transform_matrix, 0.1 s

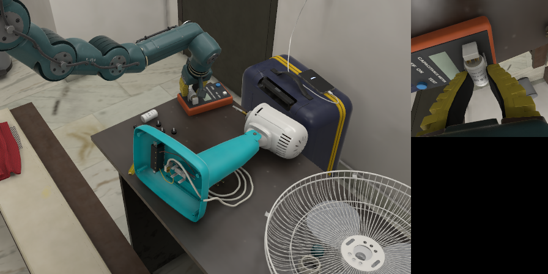R 531 132 805, 5 43 -90, -98 17 3, 20. Base. Camera -161 -921 1764, 43 60 -68, 81 -58 0
matrix: -0.169 -0.985 0.047 0.531 -0.884 0.173 0.435 0.132 -0.436 0.031 -0.899 0.805; gripper: 0.020
base: 0.000 0.000 0.000

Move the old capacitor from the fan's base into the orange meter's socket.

matrix: -0.173 -0.984 0.042 0.530 -0.885 0.174 0.432 0.131 -0.432 0.038 -0.901 0.809; gripper: 0.006
